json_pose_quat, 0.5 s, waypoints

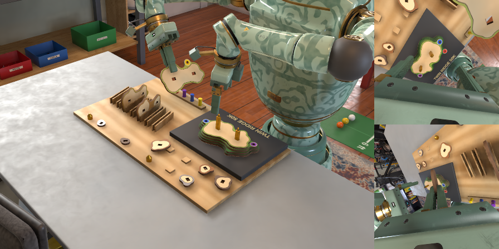R 497 -119 207, 8 62 -78, 0 -78 -62, 5. L 435 31 167, -12 -18 -98, -84 -50 20, 110. Base. Camera 1154 757 755, -53 -64 -56, -78 62 3
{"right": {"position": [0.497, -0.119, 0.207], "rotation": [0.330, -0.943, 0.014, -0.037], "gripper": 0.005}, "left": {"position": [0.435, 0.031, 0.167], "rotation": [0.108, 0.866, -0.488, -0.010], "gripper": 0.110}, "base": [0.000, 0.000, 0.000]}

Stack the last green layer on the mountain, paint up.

{"right": {"position": [0.486, -0.117, 0.220], "rotation": [0.414, -0.907, 0.067, -0.029], "gripper": 0.000}, "left": {"position": [0.454, -0.030, 0.233], "rotation": [0.286, 0.942, -0.174, -0.024]}}
